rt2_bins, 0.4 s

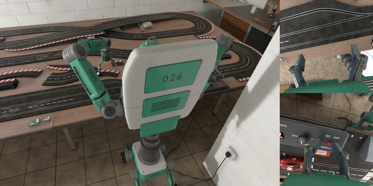R 278 -619 54, 0 0 -100, 0 100 0, 36. L 471 218 268, 0 0 -100, 0 -100 0, 116. Base. Camera -719 332 1080, 70 -23 -68, -29 -96 2

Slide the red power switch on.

0 145 139 172 128 128 128 85 128 128 128 128 128 128 0 128 128 128
